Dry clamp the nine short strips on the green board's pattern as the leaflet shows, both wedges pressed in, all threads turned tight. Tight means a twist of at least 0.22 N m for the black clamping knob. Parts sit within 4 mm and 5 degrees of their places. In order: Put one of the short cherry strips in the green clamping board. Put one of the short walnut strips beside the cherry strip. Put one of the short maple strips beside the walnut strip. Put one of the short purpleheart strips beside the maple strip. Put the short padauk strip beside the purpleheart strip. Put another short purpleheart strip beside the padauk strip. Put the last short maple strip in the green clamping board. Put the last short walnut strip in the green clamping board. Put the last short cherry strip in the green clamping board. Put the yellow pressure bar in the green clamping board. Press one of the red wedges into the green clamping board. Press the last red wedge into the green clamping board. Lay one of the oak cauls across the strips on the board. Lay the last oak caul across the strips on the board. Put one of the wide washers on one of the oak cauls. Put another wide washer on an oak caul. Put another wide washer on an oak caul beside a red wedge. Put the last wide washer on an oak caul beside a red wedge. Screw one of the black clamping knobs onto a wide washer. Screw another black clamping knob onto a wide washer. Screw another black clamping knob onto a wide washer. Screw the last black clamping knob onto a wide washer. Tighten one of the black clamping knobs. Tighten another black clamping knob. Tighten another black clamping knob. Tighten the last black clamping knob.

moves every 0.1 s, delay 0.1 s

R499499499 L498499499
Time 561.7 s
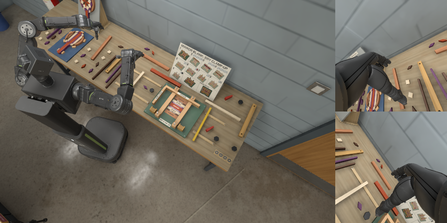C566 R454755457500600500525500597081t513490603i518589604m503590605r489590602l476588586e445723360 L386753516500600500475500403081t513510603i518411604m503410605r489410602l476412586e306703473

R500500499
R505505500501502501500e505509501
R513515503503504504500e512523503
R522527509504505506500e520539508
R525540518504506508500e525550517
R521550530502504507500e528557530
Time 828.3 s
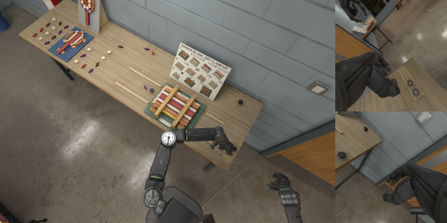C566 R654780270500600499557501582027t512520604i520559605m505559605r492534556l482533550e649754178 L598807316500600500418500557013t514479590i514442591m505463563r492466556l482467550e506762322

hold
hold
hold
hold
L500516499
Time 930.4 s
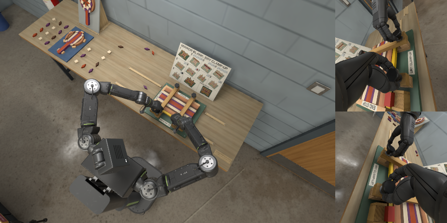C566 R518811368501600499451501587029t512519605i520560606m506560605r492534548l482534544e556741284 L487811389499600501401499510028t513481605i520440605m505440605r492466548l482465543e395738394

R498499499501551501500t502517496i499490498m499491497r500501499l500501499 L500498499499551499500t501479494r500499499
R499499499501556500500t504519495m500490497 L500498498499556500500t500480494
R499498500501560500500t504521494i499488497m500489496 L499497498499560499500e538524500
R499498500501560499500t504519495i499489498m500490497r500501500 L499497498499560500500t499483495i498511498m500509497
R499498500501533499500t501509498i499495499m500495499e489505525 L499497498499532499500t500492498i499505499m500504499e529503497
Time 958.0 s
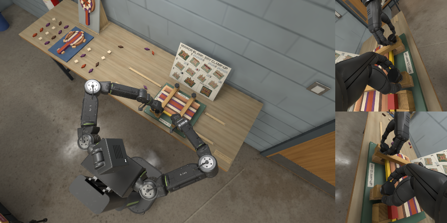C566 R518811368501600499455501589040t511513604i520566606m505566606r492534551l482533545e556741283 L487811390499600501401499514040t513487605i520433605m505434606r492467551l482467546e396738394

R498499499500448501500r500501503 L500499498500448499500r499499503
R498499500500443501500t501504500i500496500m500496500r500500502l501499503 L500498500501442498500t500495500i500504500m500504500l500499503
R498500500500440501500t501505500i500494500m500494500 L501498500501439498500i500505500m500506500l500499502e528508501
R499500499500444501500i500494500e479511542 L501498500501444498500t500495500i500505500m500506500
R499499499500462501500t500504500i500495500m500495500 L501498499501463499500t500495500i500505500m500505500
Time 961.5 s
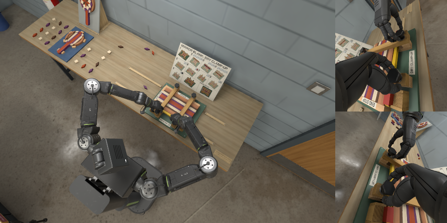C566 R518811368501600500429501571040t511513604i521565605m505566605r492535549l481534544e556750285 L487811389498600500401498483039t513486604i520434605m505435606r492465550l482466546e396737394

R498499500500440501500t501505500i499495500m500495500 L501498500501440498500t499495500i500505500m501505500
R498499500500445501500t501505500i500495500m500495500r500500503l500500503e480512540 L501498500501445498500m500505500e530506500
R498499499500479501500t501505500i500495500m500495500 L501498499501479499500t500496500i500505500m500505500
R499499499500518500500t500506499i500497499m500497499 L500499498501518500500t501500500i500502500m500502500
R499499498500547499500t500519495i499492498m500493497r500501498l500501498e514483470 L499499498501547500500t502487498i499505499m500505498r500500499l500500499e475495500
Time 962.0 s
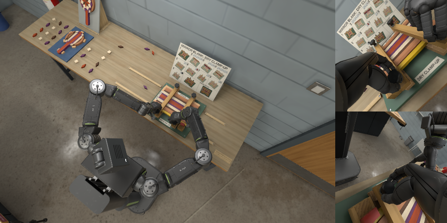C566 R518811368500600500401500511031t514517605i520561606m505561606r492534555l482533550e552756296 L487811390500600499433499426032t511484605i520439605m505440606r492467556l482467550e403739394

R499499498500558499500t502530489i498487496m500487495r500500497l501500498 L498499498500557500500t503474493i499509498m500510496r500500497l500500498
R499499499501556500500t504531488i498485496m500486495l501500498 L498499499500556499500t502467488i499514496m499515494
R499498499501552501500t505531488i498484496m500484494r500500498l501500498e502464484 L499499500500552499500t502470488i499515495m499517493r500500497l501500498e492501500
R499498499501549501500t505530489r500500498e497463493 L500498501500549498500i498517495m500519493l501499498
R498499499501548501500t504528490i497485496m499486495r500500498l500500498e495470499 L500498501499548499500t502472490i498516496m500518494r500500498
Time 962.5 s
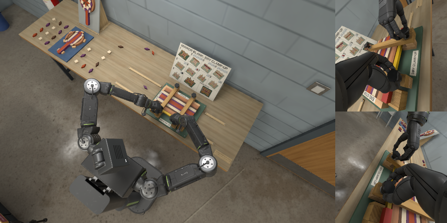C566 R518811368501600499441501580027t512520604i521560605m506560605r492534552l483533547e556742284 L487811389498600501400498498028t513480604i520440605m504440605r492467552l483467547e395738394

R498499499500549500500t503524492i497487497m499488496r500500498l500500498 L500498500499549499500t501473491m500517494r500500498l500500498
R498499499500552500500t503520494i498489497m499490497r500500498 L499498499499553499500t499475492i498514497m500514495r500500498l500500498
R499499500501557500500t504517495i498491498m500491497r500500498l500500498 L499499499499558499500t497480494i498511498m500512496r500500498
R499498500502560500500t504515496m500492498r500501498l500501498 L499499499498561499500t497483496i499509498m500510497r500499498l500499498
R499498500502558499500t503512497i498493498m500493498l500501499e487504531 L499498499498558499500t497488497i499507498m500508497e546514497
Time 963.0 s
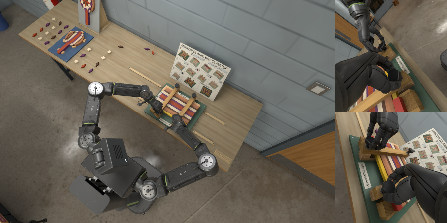C566 R518811368500600499514501599028t512520604i520560605m505560605r492534549l482533544e554740287 L487811389499600501427498569029t514481604i520439606m505440606r492467549l482467545e402753396

R499498500501525499500t500505499i500497499m500497499r500500501l500500501 L499498499499525499500t500495499i500503499m500503499r500500501l500500501
R499498500500486499500t499500500i501500500m500501500 L499498499500485500500t501500500i500499500m500501500
R499499499499456499500t499500500i501502500m500502500e509497478 L499498499500455500500t501501500i500499500m500499500e469484502
R499499498499443500500t499500500i500503500m500503500 L499498499500443500500t501502500i500499500m500499500
R500499499500443500500t500499500i500503500m500502500 L499499499499443499500t501502500i500498500m500499500
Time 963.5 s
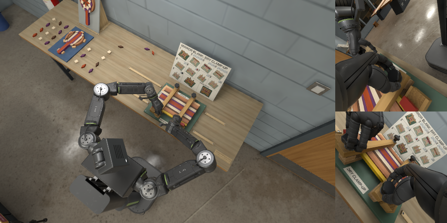C566 R518811368500600499526501597032t512517605i521561605m504562605r492534549l482533545e554739288 L487811389499600501436499577032t513482605i521438605m505438606r492466550l482466545e403752396

R501498501501446501500t500495500i500505500m500504500r500500501l500500501 L500499499499446499500t500505500i499496500m500496500e484461495
R501498502502451501500t501495500i500503500m501504500r500500503l500499503e507524494 L500499498499450498500i499496500m500496499r500500502l500500501
R500498501502454501500t501497500i499501500m501502500 L499498498500453499500t499503500i500498500m500498499r500500503l500500502e503460492
R500499499501455501500i499499500m501499500r500500503l500500503 L498498496499456499500t499500500i500501500m500501500r500500503l500500503e499487497
R500499498500452501500r499500503 L499499497499453500500m500501500r500499503e498513503
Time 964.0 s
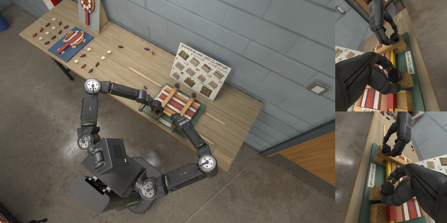C566 R518811368501600499449501586041t512513605i521566605m505567605r492534552l482533547e556743283 L487811390499600501400499508041t514487605i520433605m505434605r492466552l482466546e397735394

R498499499500446501500t501501500m500499500r499500503l500500502 L500499499500447499500t499499500i500501500r500500503l500501503
R498500500500441501500t501505500i500495500m500495500 L501498502501441498500t500495500i500505500m500506500
R498500500500439501500m500495500r500500501 L501498501502438498500t500495500i500505500
R499499499500451501500t500505500i500495500m500495500e481509537 L501498500502450499500t500495500i500505500m500506500e533503499
R499499499500471501500t500499500i500495500m500495500 Lt499500500m500501500
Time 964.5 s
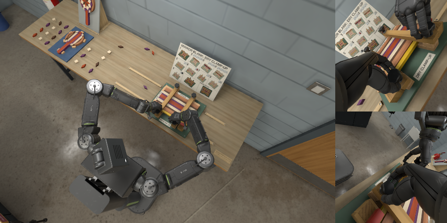C566 R518811368501600500403501524033t513516605i520562605m505562605r491534555l482533550e553756293 L487811390500600499424499435033t513484605i520438606m505439606r492466556l482467550e400741395

Rt500508499i499497500m500497499 L499498499501488500500t502487497i499506499m500506498r500500499l500500499
R499499498t501520495i499491498m500492497r500500498l501501498 Lt504474492i499511497m499511496r500500497l501500498
Rt503532489i498486496m499488495 Lt504476493
Rt503532488i499485495m499487494r500500497 L500499499r500500497l501499498
R499499498500506499500t503532487i498483495m500485494l500500498 L500499499500506500500t504474491i498512496m500511495l501500498
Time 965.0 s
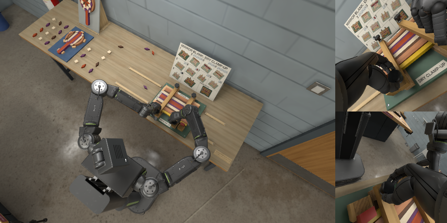C566 R518811368499600500400499498028t513518604i520560605m505559605r492534554l482533548e550756299 L487811389500600500443500418028t512482604i520441605m505442605r492466553l482467548e406740394

R499499499500516499500r500500498 L500499499500516500500t505470489i498514496m500513494r500500498l500500498
R499499499500525499500t504532488i498483495r500500498l500500498 L500499499500525500500t505469488r500500498l500500498
R499499499500529500500r500500498e511495480 L500498499500530500500r500500498l500500498
R499499498501531500500 L500498499500531500500t503478493i499510497m500509497r500500498
R499499498501531501500t505533487r500500498l500501498 L500498499500531500500t503479494r499500498l500499498
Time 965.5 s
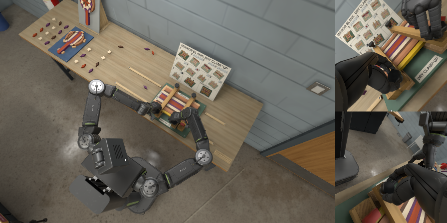C566 R518811368501600500404501527028t511518604i520559605m506558605r492534551l482534546e554754292 L487811390500600500422500437027t512481604i520440605m505442605r492467550l482467545e399740395

R500499498501531501500e508489482 L500499498500530499500r499499498e488495499
R500499498500530501500 L500499498500530499500m500509497
R499499499500530500500t507533487r500501499l500501499 L499499498500530500500
R499499499500530500500 L499499498500531500500
R499499499501530500500 L499499498500531500500t502476492i498513497m500511496r500499499l500499499
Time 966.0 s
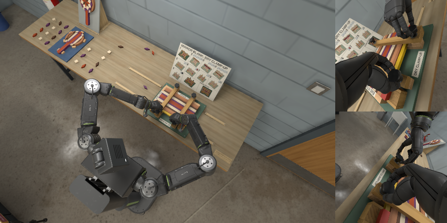C566 R518811368500600500426500567027t511519604i520559605m506559605r492534548l482535543e557748285 L487811390499600500402499478028t514481604i520439605m505442605r491466548l482466543e395738394

R499499498501531500500e498475496 L499499498500530499500t502473490i498515496m500512495
R499499498500531500500t507533487r500501499 L499499498500530500500t502470489i499516496m500513495
R499499499500531500500 L499498498500531500500r500499500
R499499499500530500500 L499498498500531500500t501471489
R499499498500531500500 L499499497500531499500i498517495r500499500
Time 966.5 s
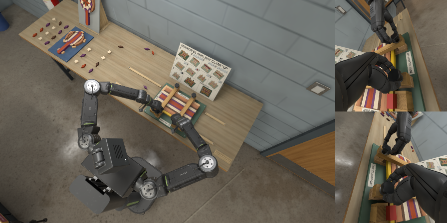C566 R518811368501600500463500593027t511519604i520559605m506559605r492535547l482535543e555738284 L487811390499600500403499523027t515480604i520439605m504442605r492465547l482465542e395744395

R499499498500531500500 L499499497500531499500
R499499499500531500500t509533487r500501499 L499499497500532500500
R499499499501527500500e498503508 L499498497500528500500t498471489i499518495e516513501
R499498499501521500500t512533487m498484494 L498498497500521500500
R499498499501515500500 L498498497500515501500t495471489
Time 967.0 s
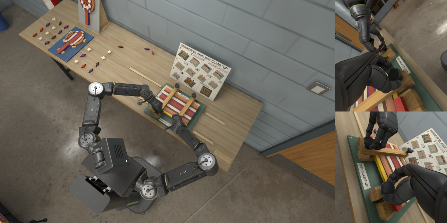C566 R518811368500600500501500600027t509519604i521558605m506559605r492536547l482535543e555738285 L487811390501600500419500559027t517480604i518438605m504443605r492464547l482465542e398751396

R499498499501512500500 L498499497500512501500
R499499499500511500500 L498499497500511501500
R499499498500498500500t513533486 L499499498500498500500t493471489
hold
hold
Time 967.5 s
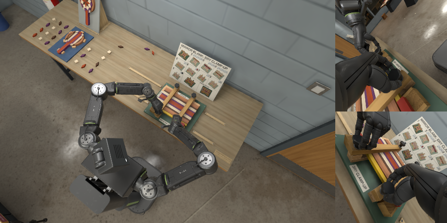C566 R518811368500600500514500599027t510519604i521559605m505559605r492536547l482535543e554738286 L487811390501600500428501569027t517480604i519439605m504443605r492464547l482465542e400753396

R499499499
L499499499t493471488i499517495
R498499499500503500500t513533487i497483495 L499499499500503500500
R498499499500511500500 L499499499500511500500
R498499499500520500500 L499499499501520500500
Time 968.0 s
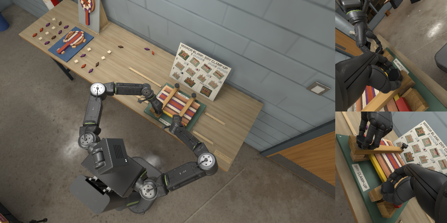C566 R518811368500600500513500599027t510519604i520559605m505559605r492536547l482535543e554738286 L487811390500600500427500568027t516480604i520439605m504443605r492464547l482465542e400753396

R499499499500526500500e493501516 L499499499501526500500t492471488e522506499
R499499499500527500500 L499499499500527500500
R499499499500495500500 L499499499500495500500
Rt515533486 Lt490472488
hold
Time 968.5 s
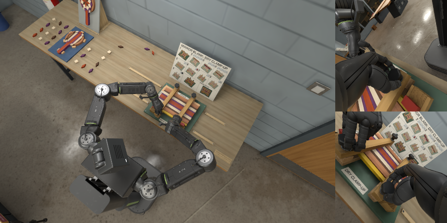C566 R518811368500600500530500595027t510519604i520559605m505559605r492536547l482535543e554739288 L487811390500600500440500580027t515480604i521439605m504442605r492464547l482465542e403754396

hold
R498499499500501500500
R498499499500503500500i498482494m500486495
R498499499500509500500
R498499499500516500500
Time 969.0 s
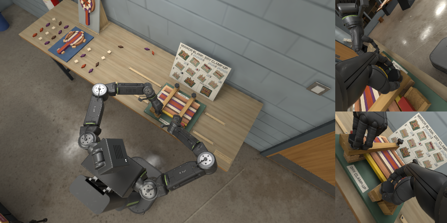C566 R518811368500600500524500597027t513519604i520560605m504559605r492536547l482535543e554739287 L487811390500600500435500576027t513480604i521440605m504442605r492464547l482465542e402754396

R498499500500520500500
R498499500500521500500
R499499499500496500500 L499499499500500500500
Rt516533486i496482494m500484494
hold
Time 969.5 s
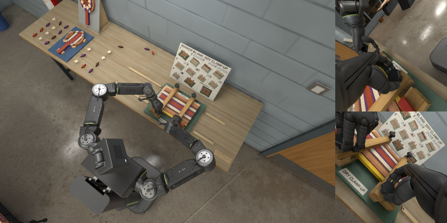C566 R518811368500600500541500591027t509519604i521559605m505559605r492536547l482535543e553740290 L487811390501600500435500576027t512480604i521440605m504442605r492464547l482465542e402754396

hold
hold
Rt510522493i498488497m499490497 Lt496481494i498510498m501509497
Rt502505499i500497499m500497499 Lt499495499i500503499m500502499
Rt500499500i500501500m500501500 Lt500501500i500499500m500499500
Rt501499500i500501500m500501500 Lt499501500i500499500m500499500
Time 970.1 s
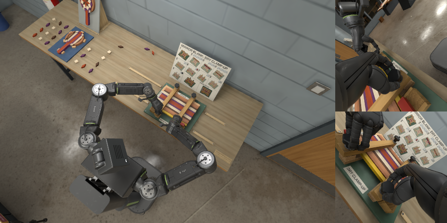C566 R518811368500600500532500595029t511518604i520560605m505560606r492536547l482535543e554740288 L487811390501600500434500575029t513482604i521439605m504441605r492464547l482465542e402754396

Rt501499500i500502500m500502500 Lt499502500i500499500m500498500
Rt501498500i500502500m500502500 Lt499502500i500498500m500498500
Rt501493500i499506500m500506500r500500501l500500501 Lt500507500i500493500m500493500r500500501l500500501
Rt501493500i499507500m500507500r500497503l501498503 Li499493500m501493500r500503503l500502504
Rt501496500i500504500m500504500r500498505l500499503 Lt500504500i499497500m501495500r500502505l500501503
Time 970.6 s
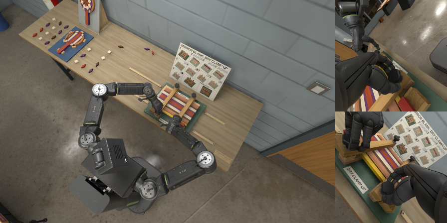C566 R518811368500600500533500594037t512514604i520564605m505564606r492536547l481535543e554740289 L487811390500600500435500576037t512485604i521435605m503437605r492464547l482465543e402754396

Rt500499500r500499503l500498504 Li499501500r500501503l501501505
R500495499t500497500i500502500m500503500r500500502l500499503 L499496499t500503500i500498500m501497500r500500502
R500483499500498500500t500498500r500501503e499488496 L499483499500498500500i500498500r500500502l500501503
R500473499500494500500l501500501e499482492 L499474499500494500500
R499476499500487500500r500500503l501500501 L499476499500488500500r500500502l500500501
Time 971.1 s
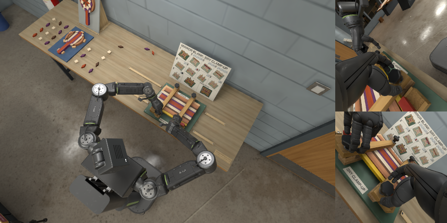C566 R518809368500600500533500595049t513509604i520570605m505570606r492534552l482533548e554739288 L487809390500600500434500576048t512491604i520430605m505430605r492466552l482467549e402754396

R499486499500481500500l500500501 L500485498500482500500r500500502
R499494499500477500500l500500501 L500493499500479500500
R500497499500476500500 L500497499500478500500r500500501
R500498499500476500500 L500498499500477499500r500500501e489489499
R500498499501476500500 L499498498500477499500
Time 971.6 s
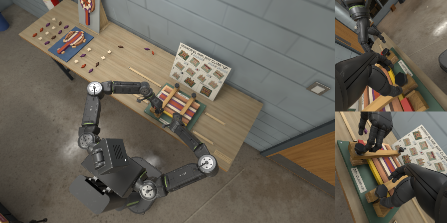C566 R518803368500600500506500600049t513508604i520570605m505571606r492534555l482533550e555735283 L487803390500600500418500557050t512492604i520430605m505430605r492466555l482467550e397748396

R500497499501477500500 L499497498500477500500
R499498499501477500500 L499497499500477500500
R499498499500476500500 L500497499500477500500e497482497
R499498499500476500500 L500498499500477500500
R500498499500476500500 L499498498500477500500
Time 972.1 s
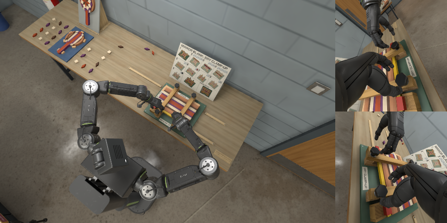C566 R518802368500600500471500596049t513508604i520570605m505571606r492534555l482533550e556736281 L487802390500600500403500525050t512492604i520430605m505430605r492466555l482467550e393742395

R500498499500476500500 L499497498500477500500e503479495
R500498499500476500500 L499497499500477500500
R499498499500476500500 L499497499500478500500
R499498499500476500500 L500498498500478500500
R499498499500476500500e498513510 L500498498500477500500e507491498
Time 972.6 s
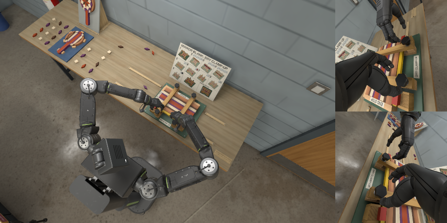C566 R518801368500600500436500577049t513508604i520570605m505571606r492534555l482533550e557744282 L487802389500600500401500488050t512492604i520430605m505430605r492466556l482467550e394733393

R499498499500476500500 L500498499500477500500
R500498499500476500500 L499497499500477500500
R500498499500476500500 L499497499500477499500
R499499499500476500500 L499498499500477499500e511496499
R499499499500476500500 L500498499500477499500
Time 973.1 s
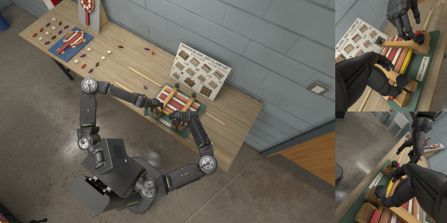C566 R518801368500600500415500553049t513508604i520570605m505571606r492534555l482533550e556748286 L487801389500600500409500458050t512492604i520430605m505430605r492466556l482467550e396731392

R499498499500476500500 L500498498500477500500
R499498499500476500500e491503520 L500498498500477500500
R499497499500476500500 L500498498500477500500
R499498499500477500500e489497521 L499498499500477500500
R499498499500479500500e489494520 L499498499500479500500
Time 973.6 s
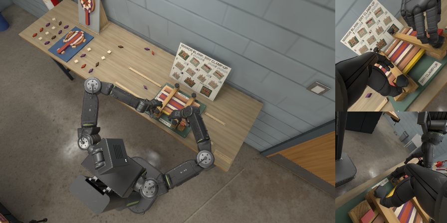C566 R518800367500600500402500519049t513508604i520570605m505571606r492534555l482533550e553750293 L487800389501600500429500430050t512492604i520430605m505430605r492466556l482467550e401729392

R499498499500486499500 L499498499500486500500
R499499499
hold
hold
hold
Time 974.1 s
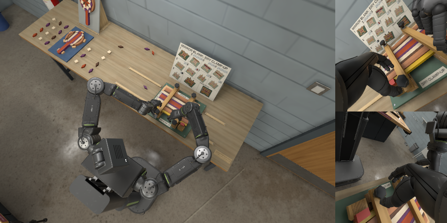C566 R518800367500600500400500499049t513508604i520570605m505571606r492534555l482533550e550749298 L487800389501600500444500417050t512492604i520430605m505430605r492466556l482467550e405729391

B503500500
B509500500
B518500501
B527500501
B535500501
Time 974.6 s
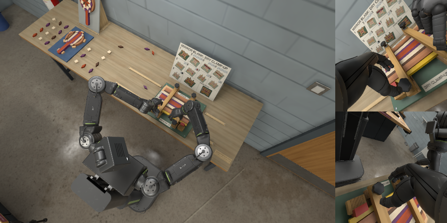C566 R522800373501600500400501499049t513508604i520570605m505571606r492534555l482533550e554749304 L491800394501600500444500417050t512492604i520430605m505430605r492466556l482467550e409729397

B541500501
B546500501
B550500501
B552500502
B552500502
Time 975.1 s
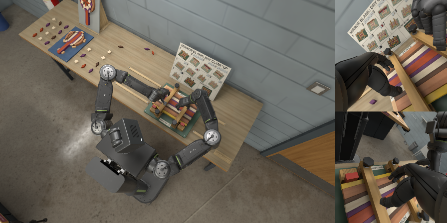C566 R534800392500600500400500499049t513508604i520570605m505571606r492534555l482533550e565749320 L503800413501600500444500417050t512492604i520430605m505430605r492466556l482467550e420729413

B551500502
B549500501
B545500501
B540500501
B534500501
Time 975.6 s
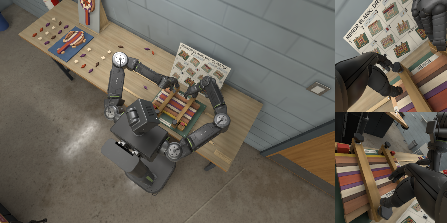C566 R548800414500600500400500498049t513508604i520570605m505571606r492534555l482533550e580749343 L517800435500600500445500417050t512492604i520430605m505430605r492466556l482467550e434729434

B526500501
B517500501
B508500500
hold
hold
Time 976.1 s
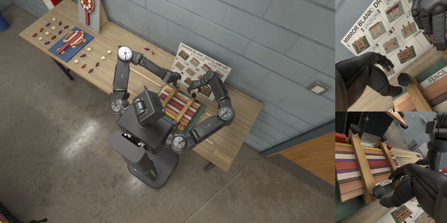C566 R554800423500600500400500498049t513508604i520570605m505571606r492534555l482533550e587748353 L523800444501600500445500417050t512492604i520430605m505430605r492466556l482467550e440729444

hold
hold
R503510500t500501500i500499500m500499500 L504510500500501500500t500498500i500502500m500501500
R505519498t500504500i500498500m500498499 L506519498500502501500t500496500
R504523497t500511499i500495500m500495499r500500499l500500499 L505523497t501490500i500505500m500504500r500500498l500500499
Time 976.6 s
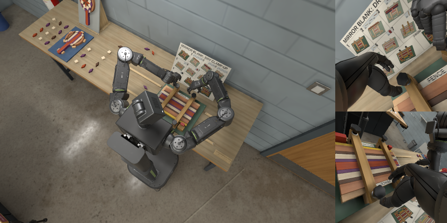C566 R554802422500600500400500498049t513509604i520570605m505570606r492534555l482533550e587749353 L523802443500600500444500417048t512491604i520431605m505430605r492466556l482467550e441729444

R502522497t500503500i500499500m500498500r499500500l500500501 L503522498t500497500i500501500m500501500r500499500l500500501
R500518498t500498500r500500501l500500501 L501518499t500502500m500501500r500500501l500500501
R499515499 L499515499r500500501
R499509499 L499510499
R499505499
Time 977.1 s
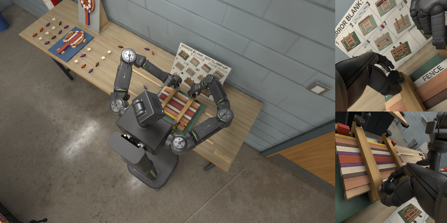C566 R555810422500600500400500498044t513512604i520568605m505568605r492534556l482533550e587754353 L524810443500600500443499418044t513489604i520432605m505432605r492466556l482467550e445735446

hold
hold
hold
R499499498t500503500i500497500m500497500 L498499499t500497500i500503500m500503500
R498499498t500508500i500492500m500491500 Lt500491500i500508500m500508500
Rt500503500i500499500m500499500 L498499499t500497500i500501500m500501500
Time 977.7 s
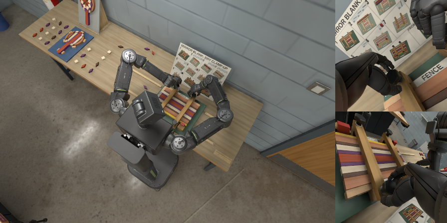C566 R555811422500600500400500498038t513514604i520565605m505564605r492534556l482533550e587755353 L524811443500600500443499418038t513486604i520436605m505435605r492466556l482467550e445736446

R499499498500503500500t501513498i500494499m500494498r500500498l500500498 L499499499500504500500t501487498i499506499m500506498r500500498l500500498
R499499499500520500500t500499500i500496500m500496500r500499500l501500500e508495486 L499499499500521500500t500501500i500504500m500504500r499500500l501500500e486497501
R499499499500540500500i500495500 L499500499500540500500r500500501
R499499499500555500500t500502500i500499500m500499500 L498499499500554499500t500498500i500499500m500499500r500500501
R499499499501559501500t501516497i499494499m500494498r500501498l500500499e514476465 L498499499500559499500t500483496i499504499m500504498r500500498l500500499e473500501
